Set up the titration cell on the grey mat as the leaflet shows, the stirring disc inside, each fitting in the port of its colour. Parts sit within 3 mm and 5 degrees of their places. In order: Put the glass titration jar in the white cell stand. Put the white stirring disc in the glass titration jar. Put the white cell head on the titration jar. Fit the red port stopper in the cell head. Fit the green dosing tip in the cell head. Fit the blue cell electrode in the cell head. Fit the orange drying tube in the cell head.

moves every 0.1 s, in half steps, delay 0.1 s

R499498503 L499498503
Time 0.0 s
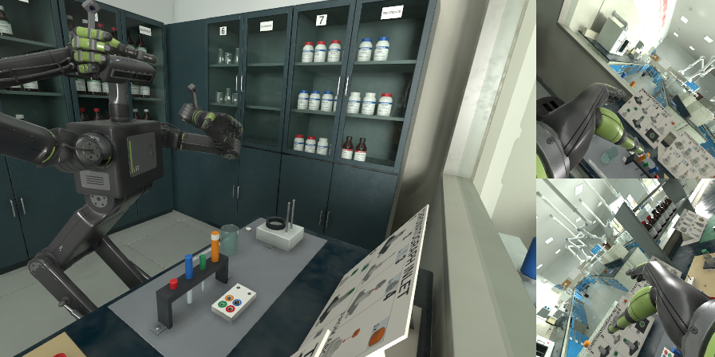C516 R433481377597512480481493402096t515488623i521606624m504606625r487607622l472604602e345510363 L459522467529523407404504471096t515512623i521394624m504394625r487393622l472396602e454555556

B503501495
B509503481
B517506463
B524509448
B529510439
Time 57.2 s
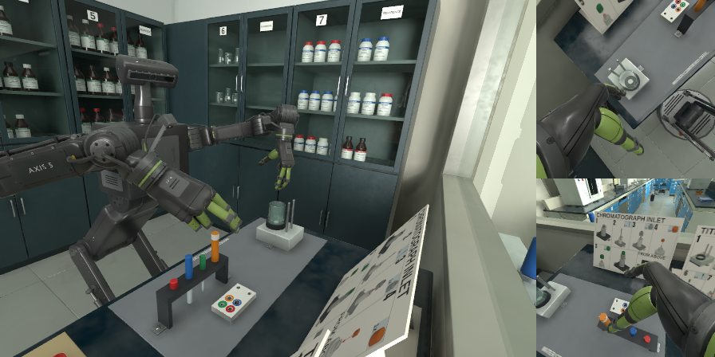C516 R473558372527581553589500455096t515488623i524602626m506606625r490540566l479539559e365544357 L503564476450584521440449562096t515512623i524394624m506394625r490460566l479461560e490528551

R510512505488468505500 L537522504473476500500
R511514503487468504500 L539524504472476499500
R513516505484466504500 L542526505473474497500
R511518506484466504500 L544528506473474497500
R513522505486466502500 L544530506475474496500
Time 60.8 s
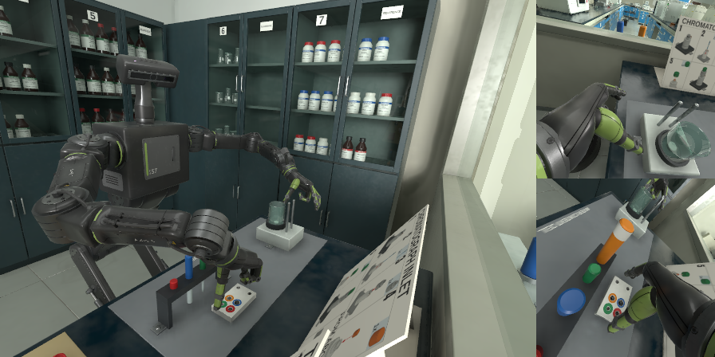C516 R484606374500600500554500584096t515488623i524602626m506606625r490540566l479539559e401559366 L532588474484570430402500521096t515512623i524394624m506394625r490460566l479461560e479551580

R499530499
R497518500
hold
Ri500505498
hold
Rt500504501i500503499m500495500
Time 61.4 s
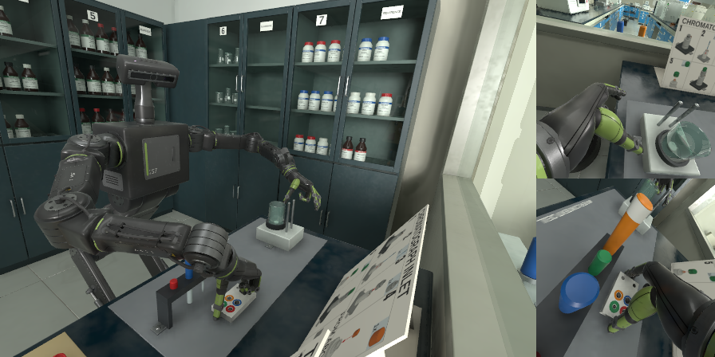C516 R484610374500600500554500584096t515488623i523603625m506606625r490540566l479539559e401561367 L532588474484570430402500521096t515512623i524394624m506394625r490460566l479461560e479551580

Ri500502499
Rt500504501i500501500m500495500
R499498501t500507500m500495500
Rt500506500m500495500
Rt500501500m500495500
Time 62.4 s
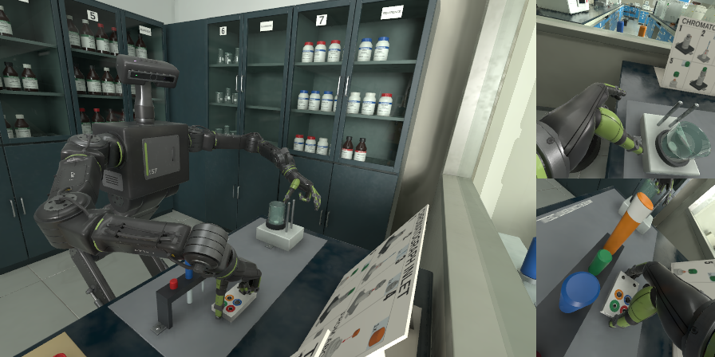C516 R484610374500600500554500584090t515496625i524602626m506600625r490540563l479539557e401561367 L531588474484570430402500521096t515512623i524394624m506394625r490460566l479461560e479551580

Rm500490500r500500497
R499500501l500500498
Rr500500497l500500498
hold
R499496501r500501497l500501498
R501480504500510500500
R505462509500524500500
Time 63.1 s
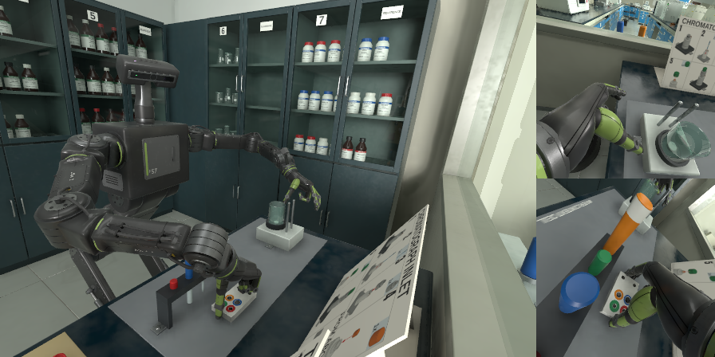C516 R485609374500600500556500583089t516496625i524601626m506599625r491541558l479540553e401561367 L532588474484570430402500521096t515512623i524394624m506394625r490460566l479461560e479551580

R515450516500532500500r499501498l500501499
R523448528499534499500e496476493
R534446540499534499500e506470497
R540444547500536500500
R544444557500536500500r500502499l500501499
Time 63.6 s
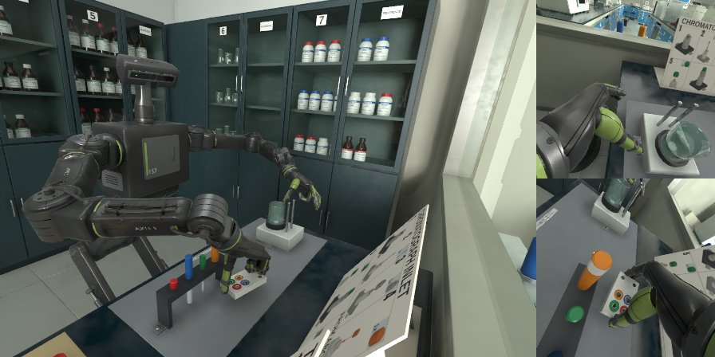C516 R491597381500600500577500564089t516496625i524601626m506599625r490542556l478541552e401554365 L531588474484570430402500521096t515512623i524394624m506394625r490460566l479461560e479551580

R545444564500536500500
R544444571501536499500
R543446577500534497500
R541450580499534499500
R536452584500534500500e551462535
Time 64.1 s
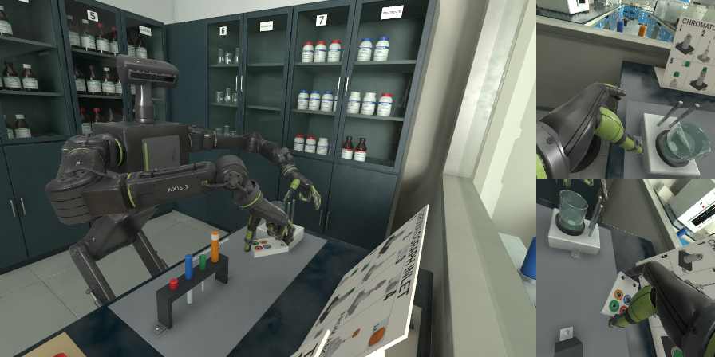C516 R505581402500600500595500532089t516496625i524601626m506599625r490543556l478542551e411546371 L532588474484570430402500521096t515512623i524394624m506394625r490460566l479461560e479551580

R530454586500534500500e549458539
R527454589500536500500e555462548
R522460589500536500500e554466553
R517462590500536497500e549460556
R510470588500536497500
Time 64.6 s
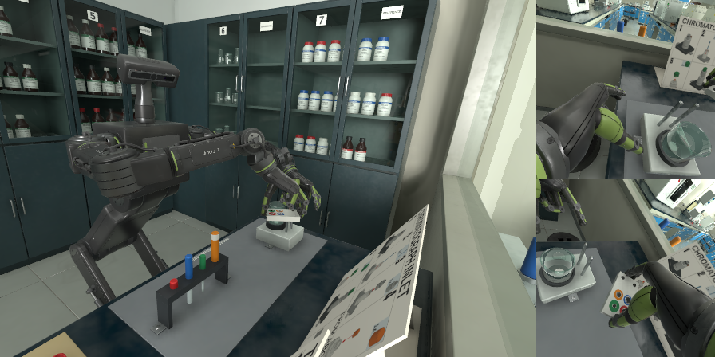C516 R513571427500600500600500500089t516496625i524601626m506599625r490543556l478542551e425535384 L532588474484570430402500521096t515512623i524394624m506394625r490460566l479461560e479551580

R505474582500536500500
R501478575500536500500
R499486569500534500500
R496496558500534500500
R495502548500536497500
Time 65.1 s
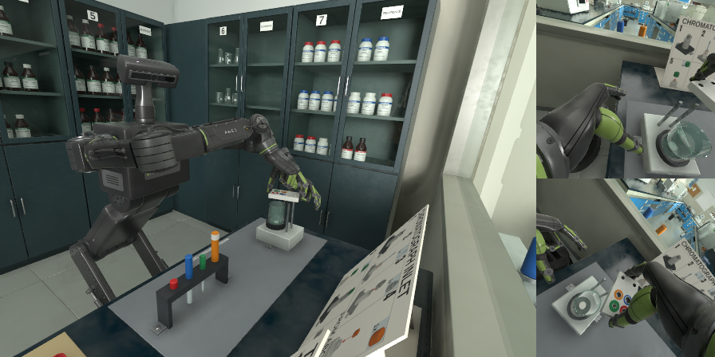C516 R514567446500600500595500470089t516496625i524601626m506599625r490543556l478542551e436529401 L532588474484570430402500521096t515512623i524394624m506394625r490460566l479461560e479551580

R494510532500536497500
R495516521500532500500
R495512510501520501500
R497502503500506500500
hold
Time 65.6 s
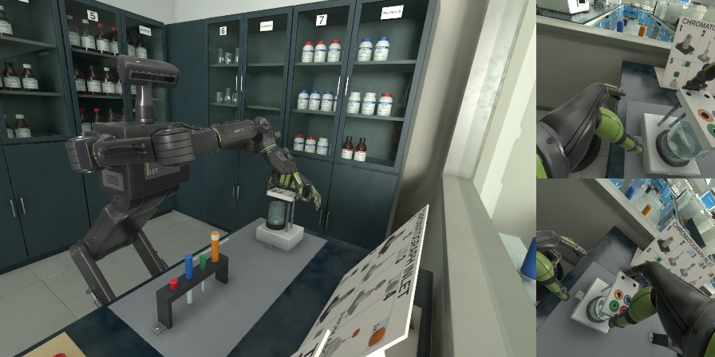C516 R514570452500600500584500446089t516496625i524601626m506599625r490543556l478542551e439530409 L532588474484570430402500521096t515512623i524394624m506394625r490460566l479461560e479551580

hold
hold
hold
R496496498
hold
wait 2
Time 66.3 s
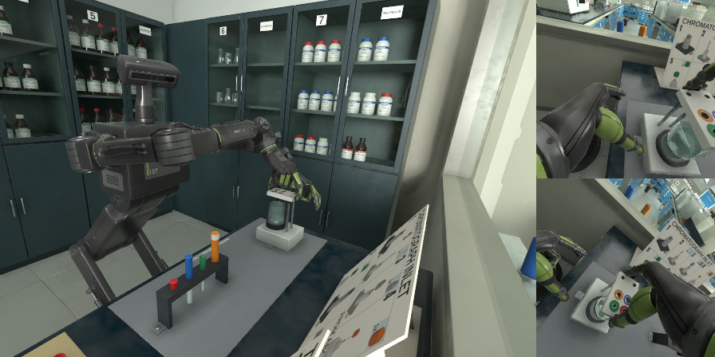C516 R513570452500600500585500447089t516496625i524601626m506599625r490543556l478542551e439530409 L532588474484570430402500521096t515512623i524394624m506394625r490460566l479461560e479551580

R496498498503500500500
R494500500506500497500
R494504500507500496500e499500493
R496506498
R497508500
R497510500
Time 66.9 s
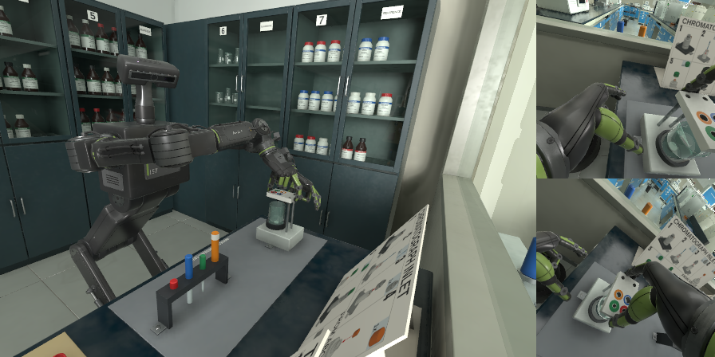C516 R513572452502600504585500447089t516496625i524601626m506599625r490543556l478542551e439530407 L532588474484570430402500521096t515512623i524394624m506394625r490460566l479461560e479551580

R497510500
R496508498
R496508498
R496508498
R497508500
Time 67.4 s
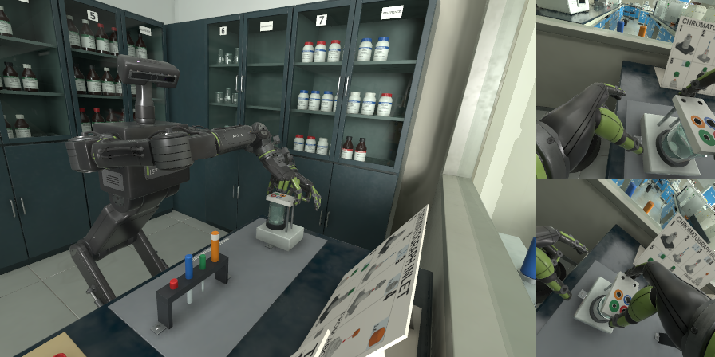C516 R513575452502600503585500447089t516496625i524601626m506599625r490543556l478542551e439532406 L532588474484570430402500521096t515512623i524394624m506394625r490460566l479461560e479551580

R497508500
R497508500
R497508500t499516501i499494501
R497508497
R496506498
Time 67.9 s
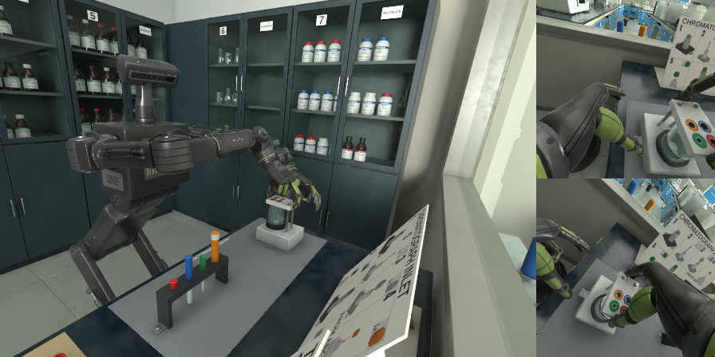C516 R513578453502600503585500447089t515496625i523600626m506599625r490543556l478542551e439534406 L532588474484570430402500521096t515512623i524394624m506394625r490460566l479461560e479551580

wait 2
Rt500511501i499496501m500493500
Rt500503500i500499500m500498500
Rt500499500i500501500m500501500
Rt500497500i500503499m500503500
Rt500494499i500504499m500505500
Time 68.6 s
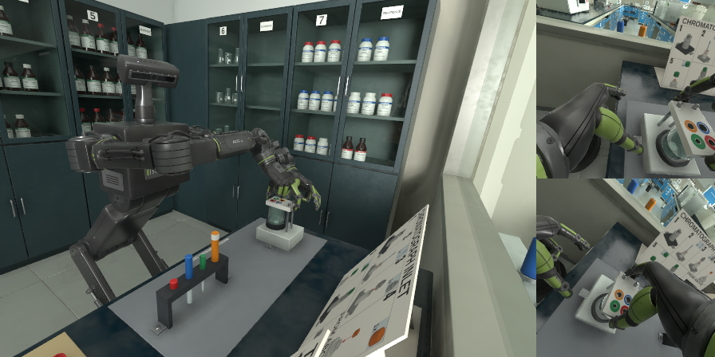C516 R513579453502600503585500447093t515494624i523602625m506601625r490543556l478542551e439534406 L532588474484570430402500521096t515512623i524394624m506394625r490460566l479461560e479551580

Rt500494499m500505500r500499502l500499501
R499498499m500503500r500498506l500499504
Rt500498500r500498504l500498504
Rr500498507l501498506
hold
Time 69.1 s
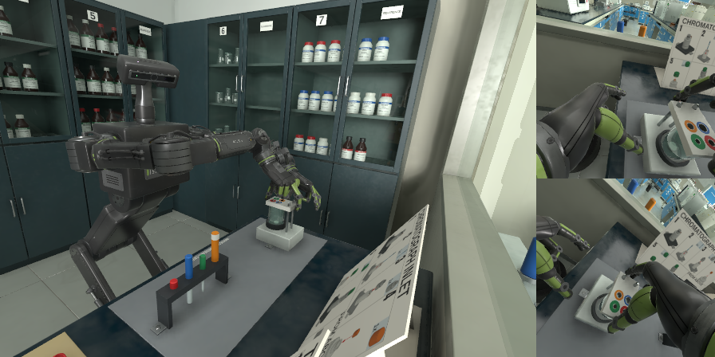C516 R513579452502600503585500447096t515488623i523605624m506606625r490541561l478540555e439534406 L532588474484570430402500521096t515512623i524394624m506394625r490460566l479461560e479551580

R496496498r500499505l501499504
R496486498r500500502
R497476500
R497472500r500500501l500500501
R497474500
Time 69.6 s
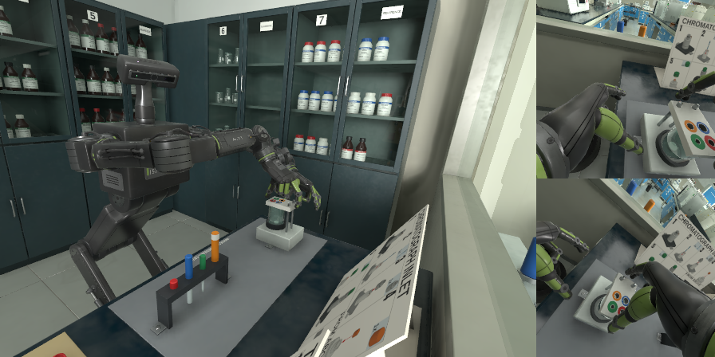C516 R513575452502600503585500447096t515488623i523605624m506606625r490540566l479539559e439533406 L532588474484570430402500522096t515512623i524394624m506394625r490460566l479461560e479551580

R497484500
hold
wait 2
Ri499500500m499491500
Ri496500500m498470494
Ri494500500m499448474
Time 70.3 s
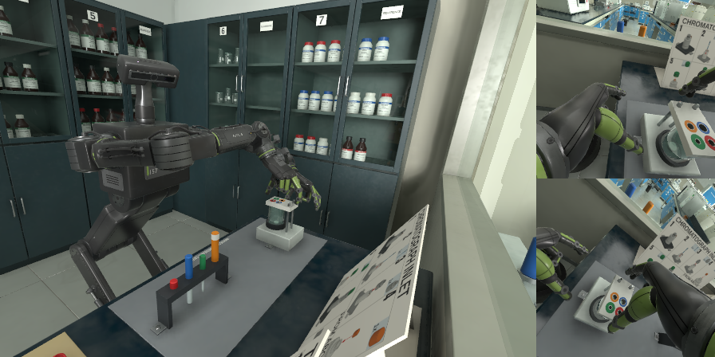C516 R513573453502600503585500447096t515488623i522606624m505595625r490540566l478539560e439532407 L532588474484570430402500521096t515512623i524394624m506394625r490460566l479461560e479551580

Ri493500500m500449453
Rm501469457
Rm500490478
Rm501498492
Rm500499497
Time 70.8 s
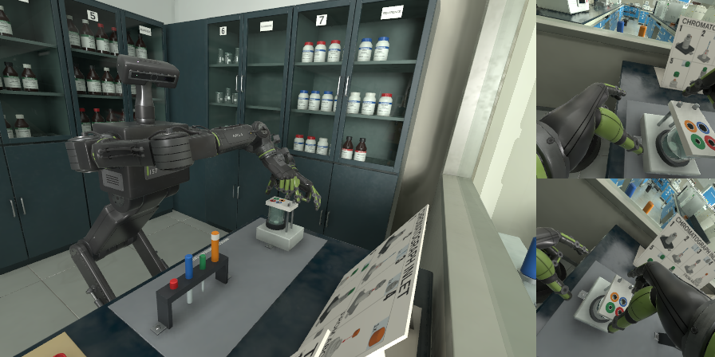C516 R513573453502600503585500447071t515488623i515604624m506544578r490540566l478539560e439532407 L532588474484570430402500521096t515512623i524394624m506394625r490460566l479461560e479551580

R496492496501504499500t501506501i500493501
R488478487509516495500t500511501i500488501
R477464475513526491500t500514501i500488500
R464462457513530488500t500513500i500494499
R451468444513530488500t500512500i500492499e467490441
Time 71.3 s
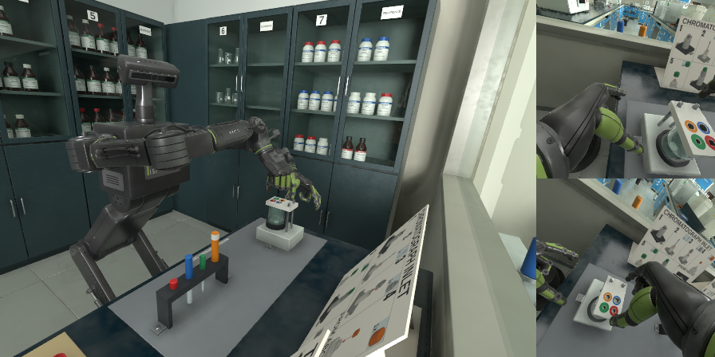C516 R509568448509599510575500433049t515502624i515590625m506543575r490540566l478539560e436530401 L532588474484570430402500522096t515512623i524394624m506394625r490460566l479461560e479551580

R441476430513530488500t500512500i500488500e456494429
R434482422512530486500t500513500i500488500e448504423
R430488418510528488500t500511500i500488500e442506425
R428490416509526489500t500509500i500488500
R430494415508524488500t500508500i500495500
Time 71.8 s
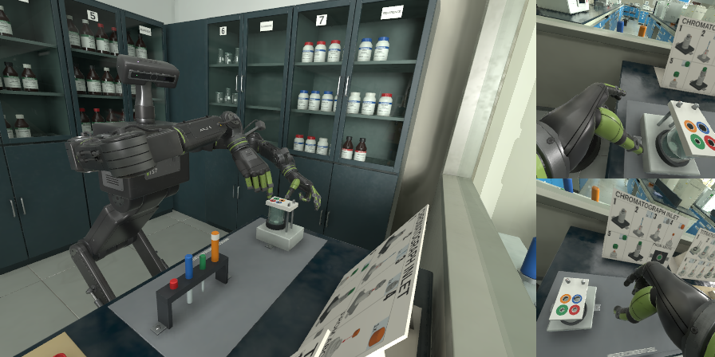C516 R491563425527595517552500415022t515520624i515572626m506543575r490540566l478539560e421531380 L532588474484570430402500522096t515512623i524394624m506394625r490460566l479461560e479551580

R430500415508524488500t500503500i500495500
R430504418506522489500t500503500i500497500
R430504418505522490500t500500499i500498500e415512445
R431506416505522490500t500506499i500493499m500500498r500500499l500500499 L497498500
R433510418505522487500t500499500i500499500m500501500r500501500l501500500
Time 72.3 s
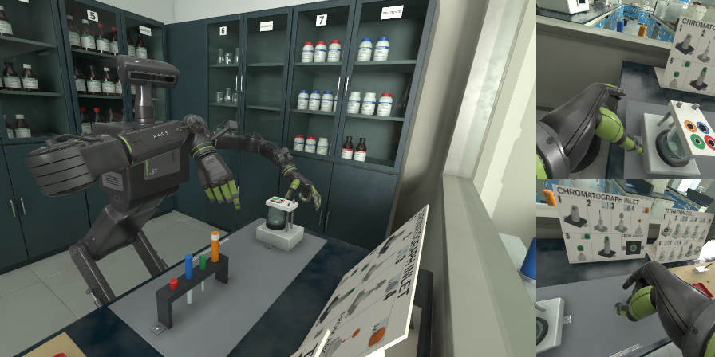C516 R475564404540591515535500406016t515524624i516568626m506543574r490540566l478539560e398536364 L532588474484570430402500522096t515512623i524394624m506394625r490460566l479461560e479551580

R433514418503522486500t500505500i500494499m500500499r500500499l501500499
R433516418503524486500t500500501i499502500m500500501r500500501l500500501
R434520419503524486500e396518481
R435524421502526487500e396516487
R438530424502528485500i500501500e401518496
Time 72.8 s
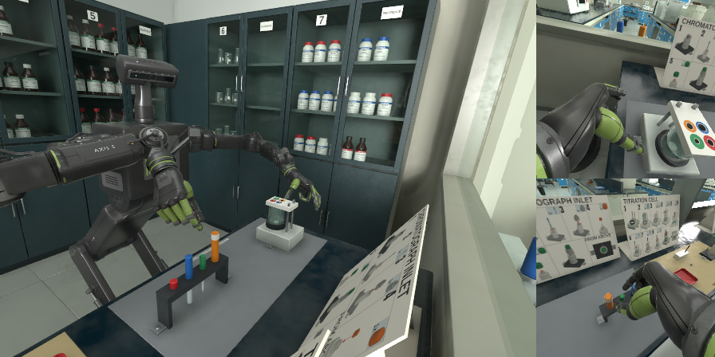C516 R458569381554584507513500401014t515526625i515567625m506543574r490540567l478539560e369542357 L531588474485570430402500522096t515512623i524394624m506394625r490460566l479461560e479551580

R444538427501528483500r500500499
R453542437499530482500
R463546447499530482500
R480546467498530483500
R491544481496526484500
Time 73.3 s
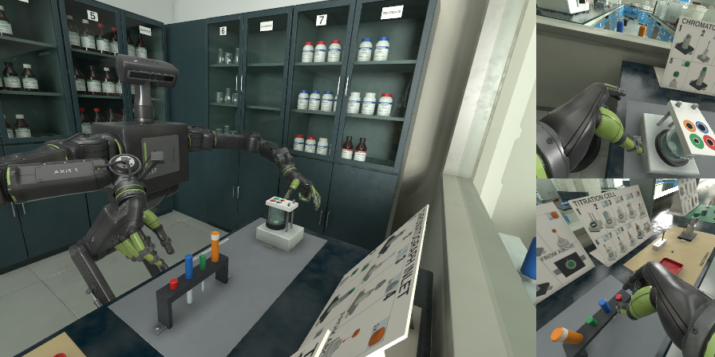C516 R447581365567573490485501401014t515526625i515567625m506543574r490540566l478539560e353547358 L531588474485570430402500521096t515512623i524394624m506394625r490460566l479461560e479551580

R497526494498514491500
hold
hold
hold
hold
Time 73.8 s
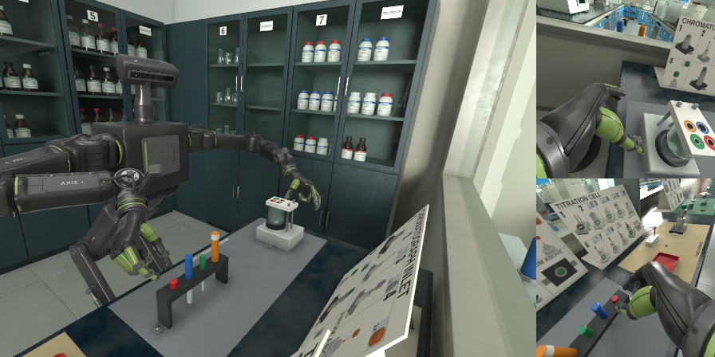C516 R447584363569571485479500402014t515526625i515567625m506543574r490540566l478539560e354549358 L531588474485570430402500521096t515512623i524394624m506394625r490460566l479461560e479551580

hold
hold
R500498503
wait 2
R500498500
R507506499
R514514498
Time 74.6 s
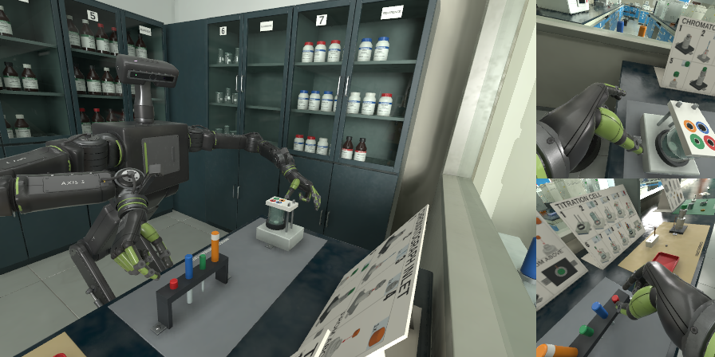C516 R448585363569571485479500402014t515526625i515567625m506543574r490540566l478539560e355549357 L531588474485570430402500521096t515512623i524394624m506394625r490460566l479461560e479551580

R517518498
R517516498
R514514498
R511514498
R507508499
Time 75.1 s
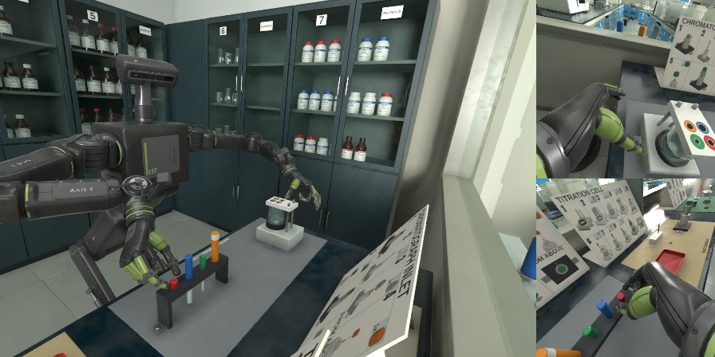C516 R452590363569571485479500402014t515526625i515567625m506543574r490540566l478539560e359551357 L531588474484570430402500521096t515512623i524394624m506394625r490460566l479461560e479551580

hold
hold
hold
Rt500507499i500496500
hold
Rt500506500i500496500
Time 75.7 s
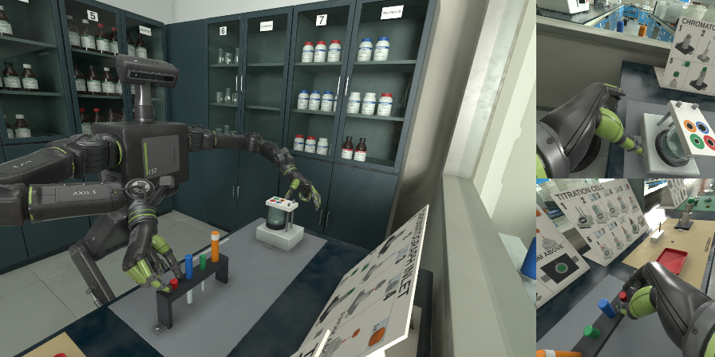C516 R453590363569571485479500402007t515531624i515564625m506543574r490540566l478539560e360551357 L531588474484570430402500521096t515512623i524394624m506394625r490460566l479461560e479551580

Rt500503500i500496500
Rt500503500i500496500
Rt500504500i500496500
Rt500501500i500499500
Rt500504498i500495498m500500499r500500499l501500499
Rt500505498i501494498m500500497r500500497l501500497
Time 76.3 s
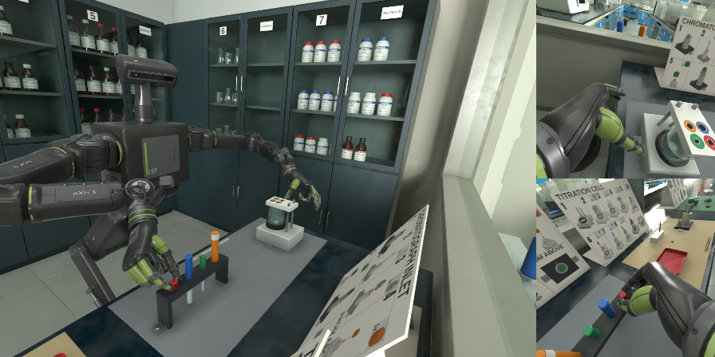C516 R453590363569571485479500402004t515533625i515562626m506543574r490540566l478539560e360551357 L531588474484570430402500521096t515512623i524394624m506394625r490460566l479461560e479551580

Rt500507498i501493498
Rm500500497r500500497
Ri501495499m500500497r500500497l500500497
Rt501506499m500500497
R499482501m500500497r500501498
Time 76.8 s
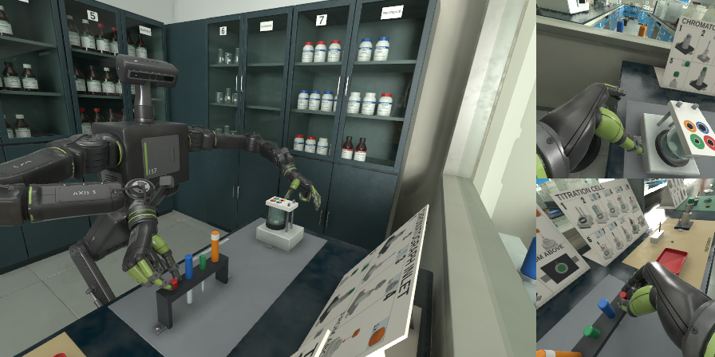C516 R453590363569571485479500402003t515534624i516561625m506544570r490540561l479539556e360551357 L531588474484570430402500521096t515512623i524394624m506394625r490460566l479461560e479551580

R499456501500498500500m500500497r500501498l500501499
R503430506499492499500e494476500
R508412517500484500500e497468500
R517408533500480500500e509470498
R526416549500478500500
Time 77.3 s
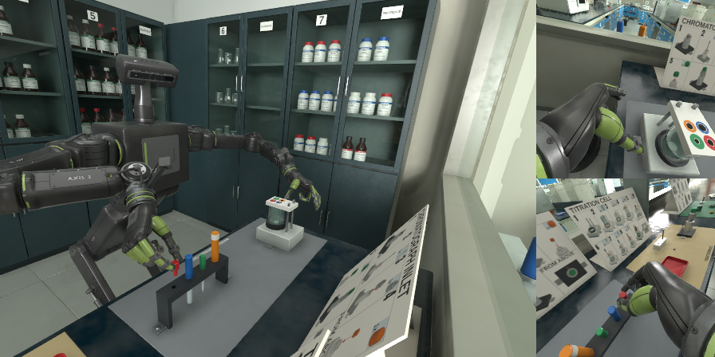C516 R455572367570571492489500401003t515534624i516561626m506544567r490541559l479540554e360545357 L531588474484570430402500522096t515512623i524394624m506394625r490460566l479461560e479551580

R537428564500478500500
R544440574500480500500
R546452580500480500500
R547462584499480499500e583478511
R549470588499482499500e587476515
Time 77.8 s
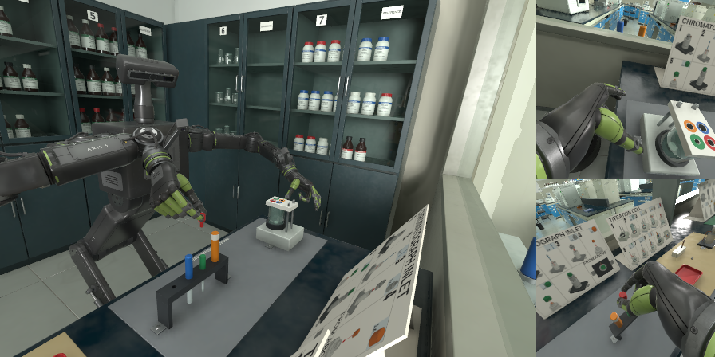C516 R466558385570571505507500400003t515534624i516561626m506544567r490541559l479540554e379540358 L532588474484570430402500521096t515512623i524394624m506394625r490460566l479461560e479551580

R550478590500482500500
R550486590500482500500
R550490590501482499500
R550496590501484499500e582488539
R550502590500484500500e579492542
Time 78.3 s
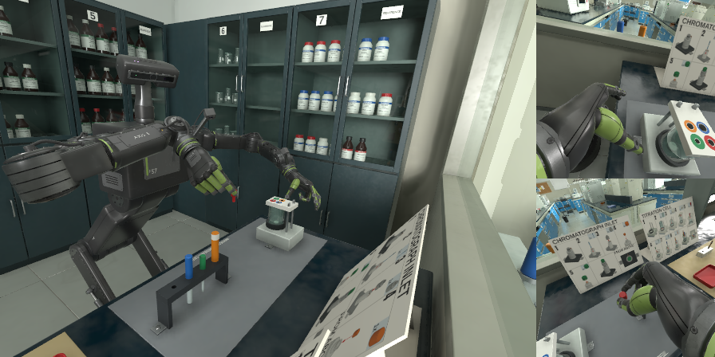C516 R482554412569571517524500403003t515534624i516561626m506544567r490541559l479540554e403536366 L532588474484570430402500521096t515512623i524394624m506394625r490460566l479461560e479551580

R550504590499482499500e574494548
R550510587499480499500e566500548
R550514587501480499500e562508549
R549518586501480499500e556508549
R546528583500478500500
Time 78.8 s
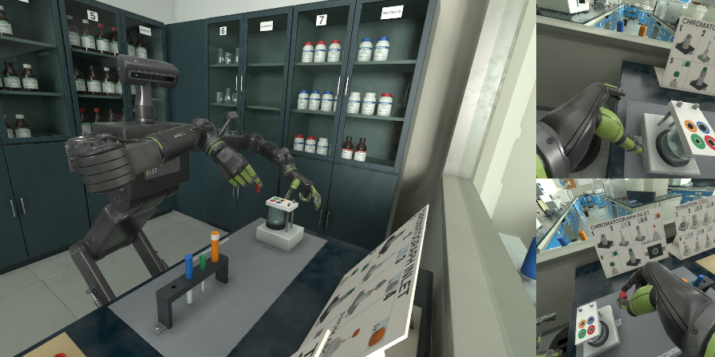C516 R495557435565571528539500408003t515534624i516561626m506544567r490541559l479540554e422536380 L532588474484570430402500521096t515512623i524394624m506394625r490460566l479461560e479551580

R543532577501476499500
R536538562501474499500
R524540541501474499500
R510530520500480497500e500520500
R501514504e497504497
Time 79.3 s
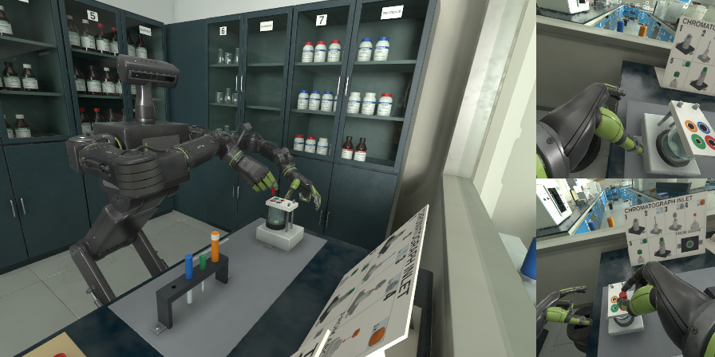C516 R505567453557571542559500419003t515534624i516561626m506544567r490541559l479540554e427543386 L532588474484570430402500521096t515512623i524394624m506394625r490460566l479461560e479551580

R496502498500498500500
hold
hold
R497500500
R494502500
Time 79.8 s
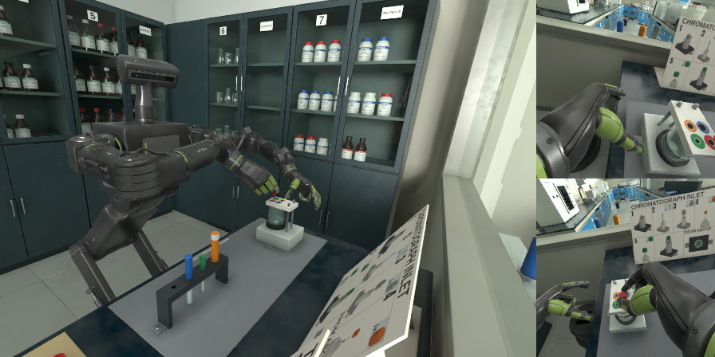C516 R505568453557571543561499420003t515534624i516561626m506544567r490541559l479540554e427543385 L532588474484570430402500521096t515512623i524394624m506394625r490460566l479461560e479551580

R494506500
R496508498
R496508498
R497508500
R497510500
